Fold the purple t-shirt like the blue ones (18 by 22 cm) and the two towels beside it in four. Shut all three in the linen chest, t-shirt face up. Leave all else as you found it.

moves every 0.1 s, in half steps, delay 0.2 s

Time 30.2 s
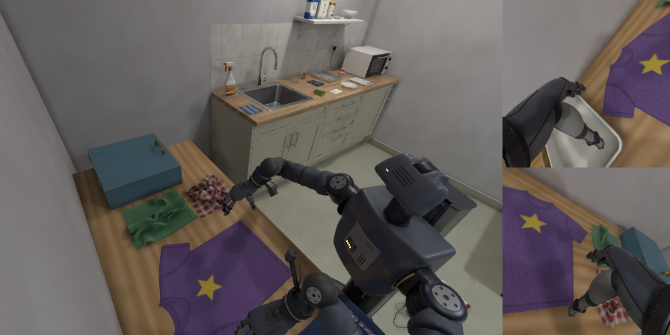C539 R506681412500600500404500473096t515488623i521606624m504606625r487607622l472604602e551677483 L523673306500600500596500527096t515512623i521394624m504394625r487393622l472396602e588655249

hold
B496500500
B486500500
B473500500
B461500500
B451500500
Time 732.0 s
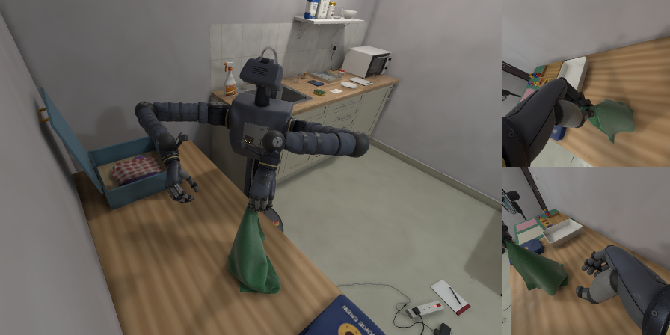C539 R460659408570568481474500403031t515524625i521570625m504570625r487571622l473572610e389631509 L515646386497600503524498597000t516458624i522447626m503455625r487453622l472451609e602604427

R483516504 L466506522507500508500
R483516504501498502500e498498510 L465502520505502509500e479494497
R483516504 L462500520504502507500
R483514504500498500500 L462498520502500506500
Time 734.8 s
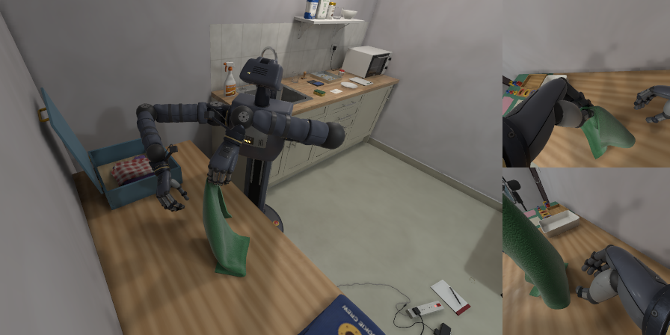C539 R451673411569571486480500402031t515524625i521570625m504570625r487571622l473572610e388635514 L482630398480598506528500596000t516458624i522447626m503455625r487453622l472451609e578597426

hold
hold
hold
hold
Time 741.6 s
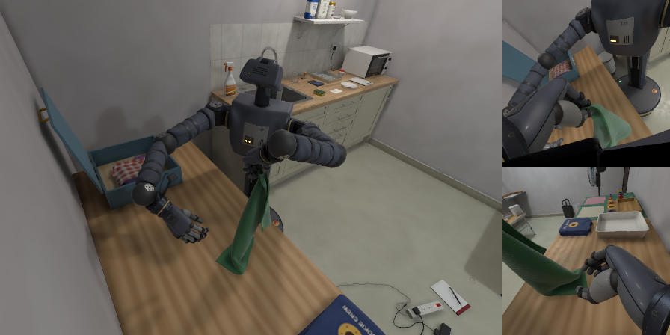C539 R474670382560571537553500415031t515524625i521570625m504570625r487571622l473572610e423641462 L521625405514598511563500422000t515456623i522448626m503455625r487453622l472451609e583611420

hold
hold
hold
hold
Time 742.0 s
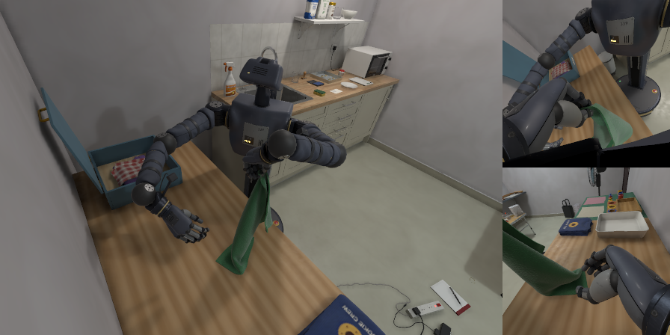C539 R474670382560571537553500415031t515524625i521570625m504570625r487571622l473572610e423641462 L521625405514598511563500422000t515456623i522448626m503455625r487453622l472451609e583611420

hold
hold
hold
hold
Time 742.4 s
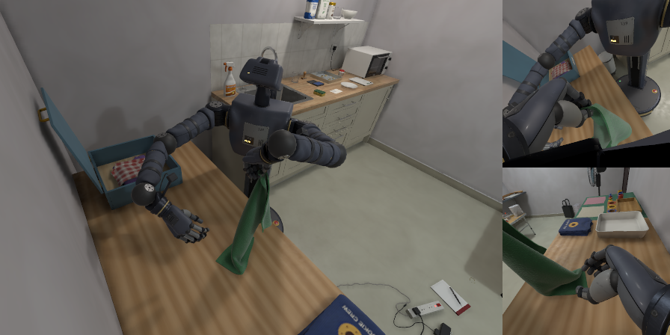C539 R474670382560571537553500415031t515524625i521570625m504570625r487571622l473572610e423641462 L521625405514598511563500422000t515456623i522448626m503455625r487453622l472451609e583611420

hold
hold
hold
hold
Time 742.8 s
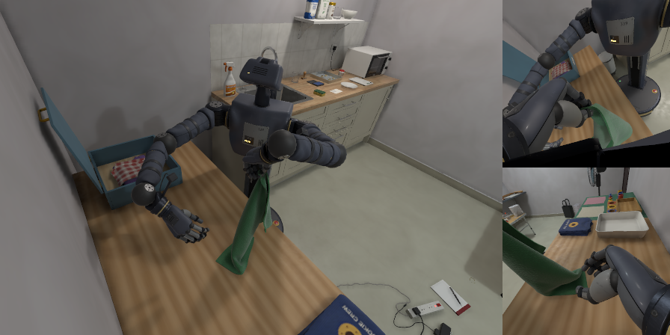C539 R474670382560571537553500415031t515524625i521570625m504570625r487571622l473572610e423641462 L521625405514598511563500422000t515456623i522448626m503455625r487453622l472451609e583611420

hold
hold
hold
hold
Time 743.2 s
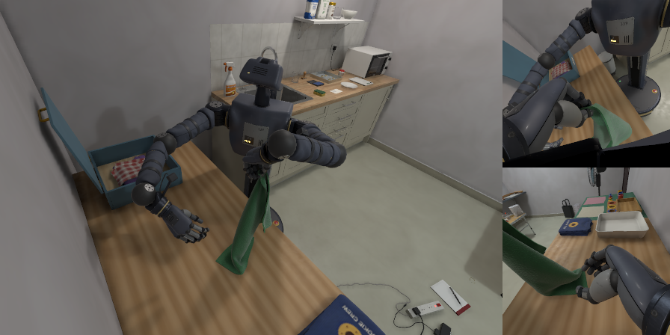C539 R474670382560571537553500415031t515524625i521570625m504570625r487571622l473572610e423641462 L521625405514598511563500422000t515456623i522448626m503455625r487453622l472451609e583611420

hold
hold
hold
hold
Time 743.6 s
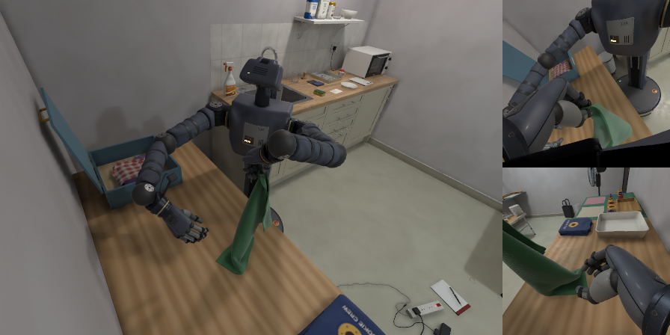C539 R474670382560571537553500415031t515524625i521570625m504570625r487571622l473572610e423641462 L521625405514598511563500422000t515456623i522448626m503455625r487453622l472451609e583611420

hold
R499494498 L498492501497500503500
R496488498 L498486501492498507500
R494482500502500499500 L498480504488498510500
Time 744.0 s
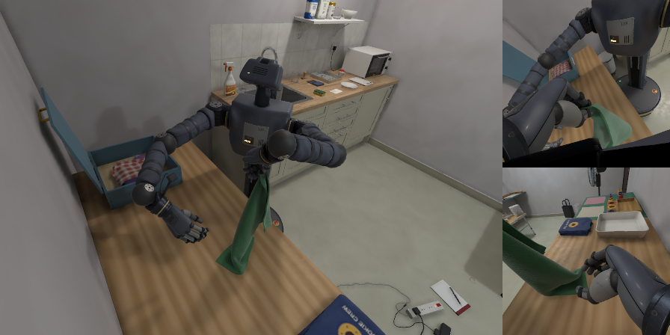C539 R474670382560571537553500415031t515524625i521570625m504570625r487571622l473572610e423641462 L521625405513599511563500422000t515456623i522448626m503455625r487453622l472451609e583611420

R493478501 L497476505485498513500
R492476499499502498500 L494472505485498513500
R490476501 L493472504485496513500
R490478501500502500500 L493474504483496514500
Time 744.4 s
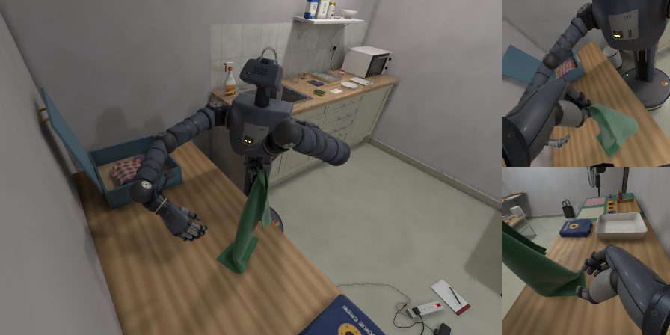C539 R472665381561570537552500415031t515524625i521570625m504570625r487571622l473572610e423639462 L520620405504600500565497424000t515456623i522448626m503455625r487453622l472451609e587609422

R490478498502502499500 L493474504483498514500
R493476498 L493472504485498513500
R494476500 L491472505485498513500
R492478499500502500500e498482501 L491474505483496514500
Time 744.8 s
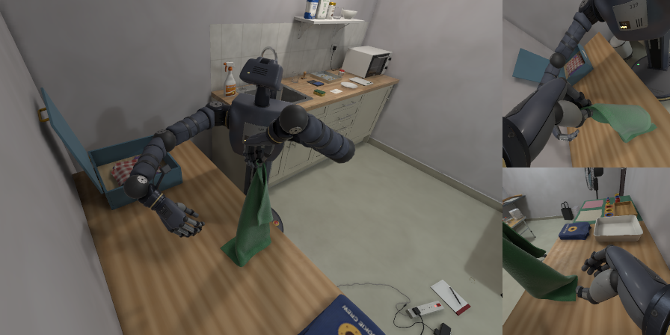C539 R470661381562570536551500414031t515524625i521570625m504570625r487571622l473572610e423638462 L518614405495599489566495425000t516456623i522448626m503455625r487453622l472451609e590608423

R492478499 L490474504485496513500
R492476499500502500500 L490472504486498512500
R492476499502502499500 L490472504488500510500
R490476498502502499500 L486470502491500508500
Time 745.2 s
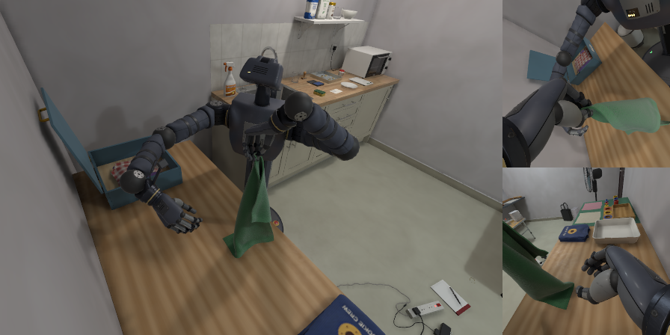C539 R468655381562570536550500413031t515524625i521570625m504570625r487571622l473572610e423634462 L515608406485596476569493428000t516456623i522447626m503455625r487453622l472451609e593605424

R492476499502504499500 L486470502492500507500e492480509
R492474499 L484470503492500507500
R492474499499502498500 L484470503492500507500
R494476500499502498500 L484472500491502505500
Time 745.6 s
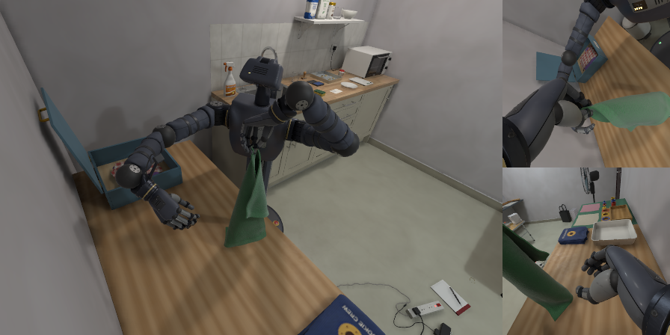C539 R467651380564569535548500412031t515524625i521570625m504570625r487571622l473572610e423632462 L512602405480593470569492428000t516456623i522447626m503455625r487453622l472451609e592602425

R492478499502504499500 L484472500491502505500
R492476499 L483472502492500507500
R492476499502502499500 L483472502492500507500
R494478500 L483472502492500507500
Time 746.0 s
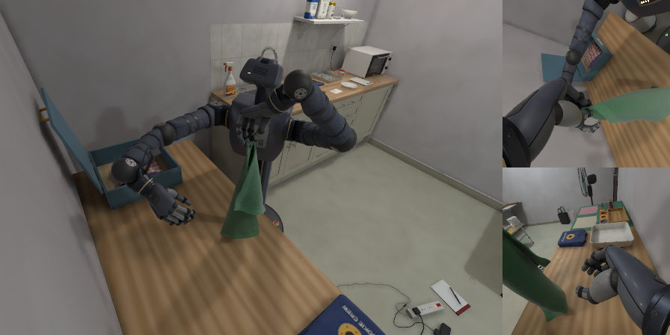C539 R465645380565568534546500411031t515524625i521570625m504570625r487571622l473572610e423630462 L508595405476591465569491428000t516456623i522447626m503455625r487453622l472451609e589599426

R494478500500502500500 L483474502494500505500
R494480500500502500500 L484476500493500504500
R494482500500502497500 L486480502493500504500
R497488500 L489484502495500504500
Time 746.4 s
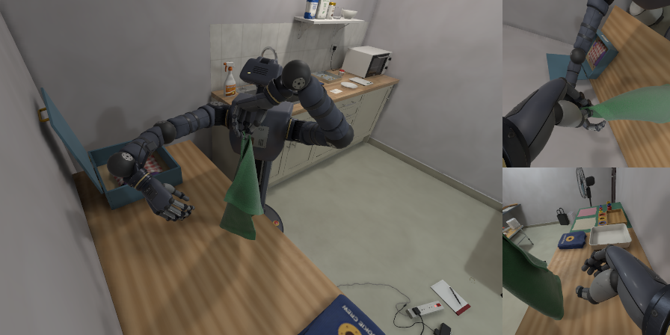C539 R463640380566568533545500411031t515524625i521570625m504570625r487571622l473572610e425627461 L504589405472587460570490429000t516456623i522447626m503455625r487453622l472451609e585595428

R500492500500502500500 L493488501
R500496500
hold
hold
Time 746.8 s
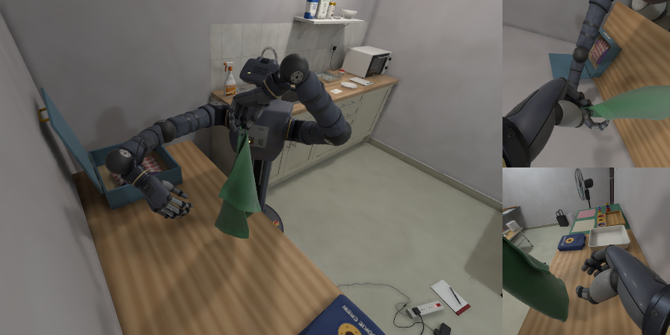C539 R463638380567567532544500410031t515524625i521570625m504570625r487571622l473572610e425626461 L502586405470586458570490429000t516456623i522447626m503455625r487453622l472451609e583594428

hold
hold
hold
hold
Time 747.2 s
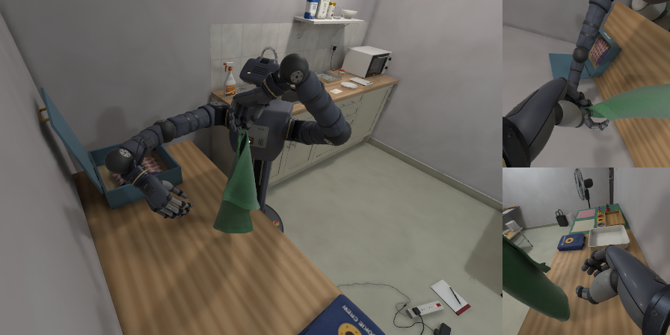C539 R463638380567567532543500410031t515524625i521570625m504570625r487571622l473572610e424626462 L502586405470586458570490429000t516456623i522447626m503455625r487453622l472451609e583594428

hold
hold
hold
hold
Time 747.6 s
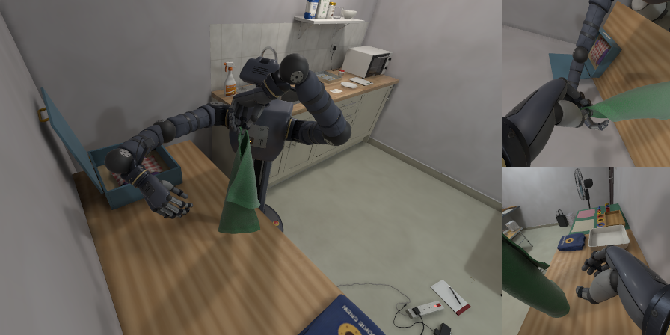C539 R463638380567567532543500410031t515524625i521570625m504570625r487571622l473572610e424626462 L502586405470586458570490429000t516456623i522447626m503455625r487453622l472451609e583594428

hold
hold
hold
hold
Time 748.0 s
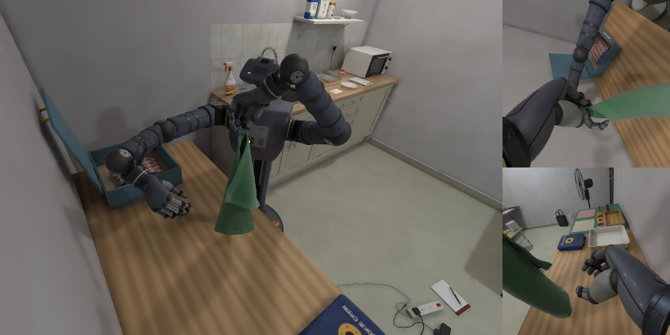C539 R463638380567567532543500410031t515524625i521570625m504570625r487571622l473572610e424626462 L502586405470586458570490429000t516456623i522447626m503455625r487453622l472451609e583594428

hold
hold
hold
hold
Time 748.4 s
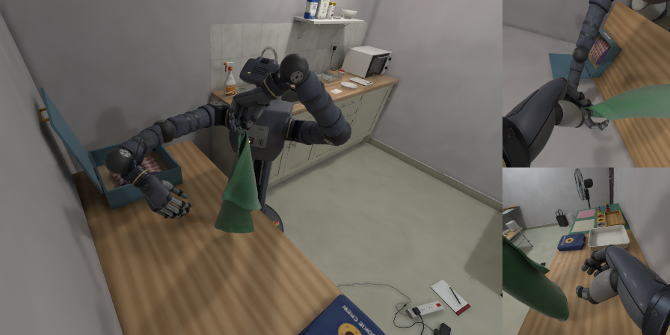C539 R463638380567567532543500410031t515524625i521570625m504570625r487571622l473572610e424626462 L502586405470586458570490429000t516456623i522447626m503455625r487453622l472451609e583594428

hold
hold
hold
hold
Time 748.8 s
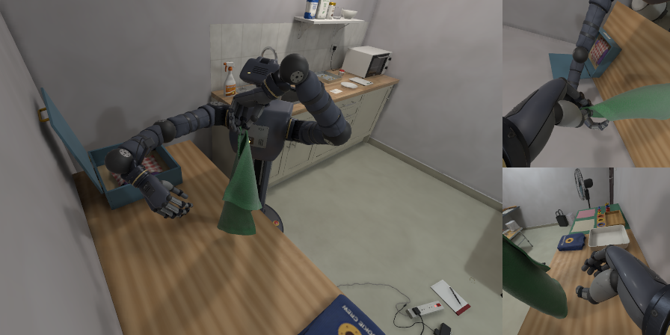C539 R463638380567567532544500410031t515524625i521570625m504570625r487571622l473572610e424626462 L502586405470586458570490429000t516456623i522447626m503455625r487453622l472451609e583594428

hold
hold
hold
hold
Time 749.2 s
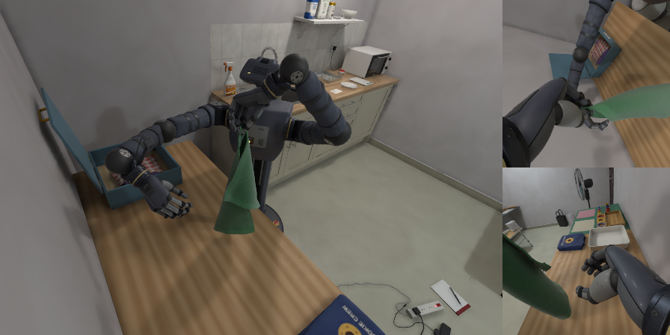C539 R463638380567567532544500410031t515524625i521570625m504570625r487571622l473572610e424626462 L502586405470586458570490429000t516456623i522447626m503455625r487453622l472451609e583594428

hold
hold
hold
hold
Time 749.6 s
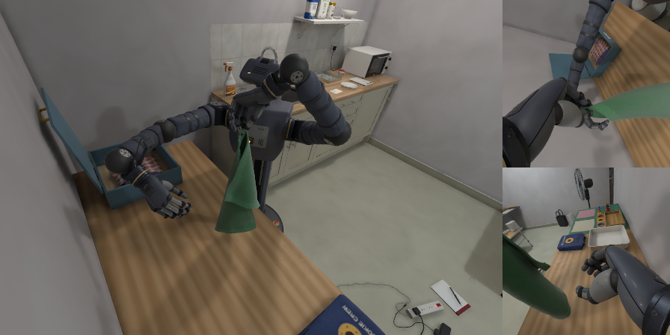C539 R463638380567567532544500410031t515524625i521570625m504570625r487571622l473572610e424626462 L502586405470586458570490429000t516456623i522447626m503455625r487453622l472451609e583594428

hold
hold
hold
hold
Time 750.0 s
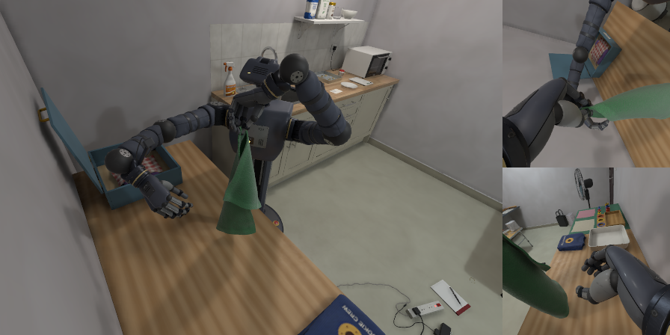C539 R463638380567567532544500410031t515524625i521570625m504570625r487571622l473572610e424626462 L502586405470586458570490429000t516456623i522447626m503455625r487453622l472451609e583594428

hold
hold
hold
hold
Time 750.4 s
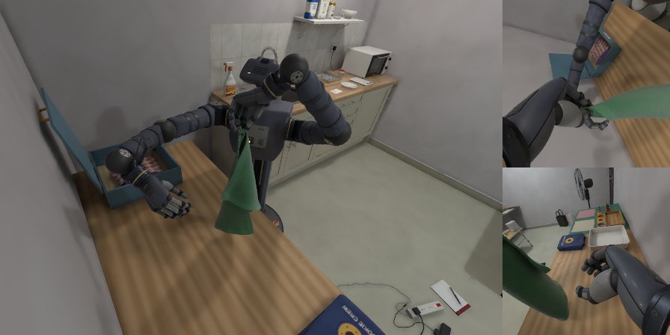C539 R463638380567567532543500410031t515524625i521570625m504570625r487571622l473572610e424626462 L502586405470586458570490429000t516456623i522447626m503455625r487453622l472451609e583594428

hold
hold
hold
hold
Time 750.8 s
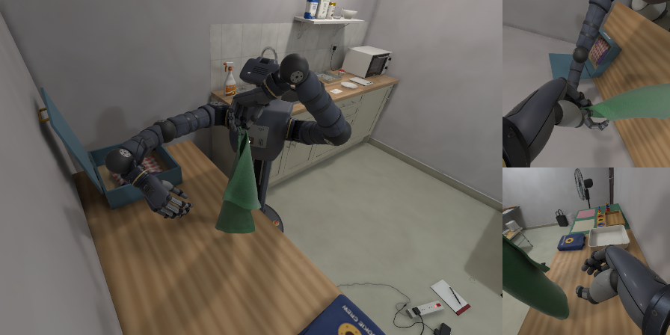C539 R463638380567567532544500410031t515524625i521570625m504570625r487571622l473572610e424626462 L502586405470586458570490429000t516456623i522447626m503455625r487453622l472451609e583594428

hold
hold
hold
hold
